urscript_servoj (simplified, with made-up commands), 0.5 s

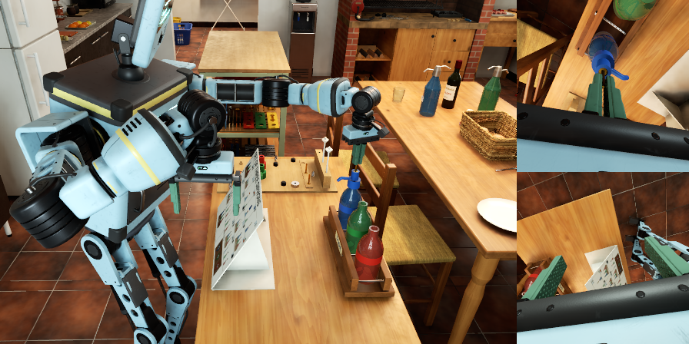R joints 114 54 -72 103 104 -115 -56, 420 -298 445, 0 -1 -100, -94 -34 0, 110. L joints 101 25 -76 40 79 -98 -34, 639 318 294, 1 0 -100, -74 -67 0, 5. Torso joints 499. Base. Camera 771 -914 941, -31 81 -50, 93 37 2
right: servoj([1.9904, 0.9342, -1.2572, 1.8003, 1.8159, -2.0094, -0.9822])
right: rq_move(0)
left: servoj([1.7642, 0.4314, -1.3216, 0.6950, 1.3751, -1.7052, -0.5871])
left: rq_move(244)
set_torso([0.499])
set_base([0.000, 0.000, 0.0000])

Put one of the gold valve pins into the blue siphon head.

right: servoj([1.9895, 0.9342, -1.2575, 1.8003, 1.8157, -2.0091, -0.9824])
left: servoj([1.7520, 0.4338, -1.3203, 0.7005, 1.3719, -1.6955, -0.5849])
left: rq_move(254)
